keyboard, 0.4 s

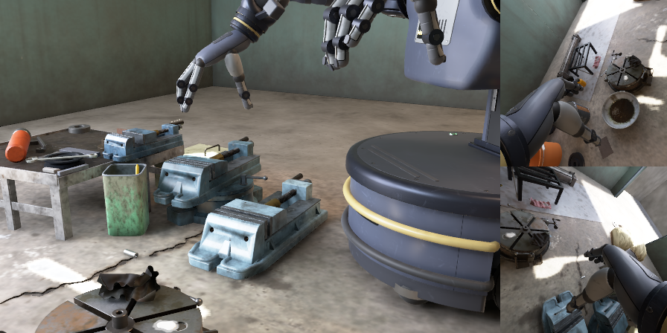R -62 159 930, 0 100 0, -98 0 -21, 96, tips 15 -12 123, 21 106 124, 4 106 125, -13 107 122, -28 104 102. L 140 39 532, 0 100 0, 98 0 21, 96, tips 15 12 123, 21 -105 124, 4 -106 125, -13 -107 122, -28 -104 102. Camera 553, 0 29 96, 100 0 0

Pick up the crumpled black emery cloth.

L> a30 f23 w17 e1 x23 thumb 0 -13 1 index 0 13 1 middle 0 12 0 ring 0 12 0 little 0 12 6
